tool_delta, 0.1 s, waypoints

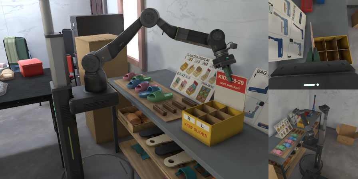R 469 366 1076, 27 86 -43, -86 0 -52, 2. Base. Camera 621, -1 35 94, 100 4 0

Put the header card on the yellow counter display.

R495500508500500500498 B500500500
